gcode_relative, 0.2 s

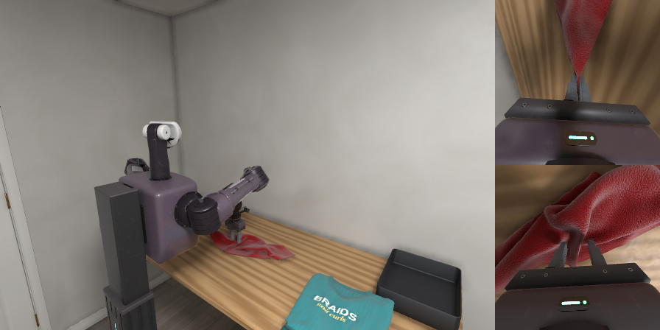R 483 39 51, 3 0 -100, 0 -100 0, 41. L 425 245 91, 47 0 -88, -88 0 -47, 3. Base. Camera -413 -844 779, 73 64 -24, 66 -75 0

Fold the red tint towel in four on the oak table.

T1 G91 G1 X0.0 Y0.0 Z0.0 A0.0 B0.0 C0.0 S43.8
T2 G91 G1 X0.0 Y0.0 Z0.0 A0.0 B0.0 C0.0 S0.0
